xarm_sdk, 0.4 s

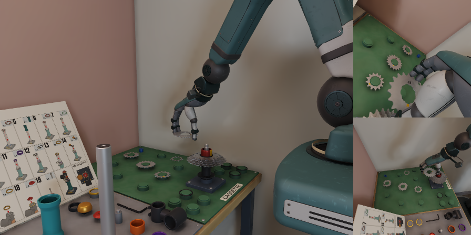R 519 -113 165, 2 -1 -100, 97 -26 3, 75, tips 15 2 125, 21 92 126, 4 92 125. Base. Camera 4 632 405, 58 -79 -20, -81 -59 -1
arm.set_servo_cartesian([519.3, -113.1, 165.3, 178.6, 0.4, 74.9])
arm.set_gripper_position(668)
arm.move_thumb(15.4, 1.8, 124.5)
arm.move_index(21.2, 92.4, 125.7)
arm.move_middle(4.0, 92.0, 125.3)
base.move(0.0, 0.0, 0.0)

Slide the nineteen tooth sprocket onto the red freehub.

arm.set_servo_cartesian([461.1, -122.9, 162.9, 178.9, 0.7, 71.6])
arm.set_gripper_position(539)
arm.move_thumb(15.1, 6.3, 125.4)
arm.move_index(21.1, 90.9, 125.8)
arm.move_middle(4.6, 89.9, 125.2)
